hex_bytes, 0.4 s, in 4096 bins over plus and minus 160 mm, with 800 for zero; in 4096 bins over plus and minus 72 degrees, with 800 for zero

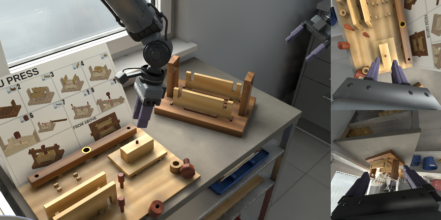R 491 557 1122, -71 66 -22, 52 29 -80, 94. L -62 602 758, -24 96 -14, -32 6 94, 34. Base. Camera 756, 1 60 80, 100 -2 0

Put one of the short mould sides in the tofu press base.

800800800800800800000BCF57992C8388606E4A2E800800800
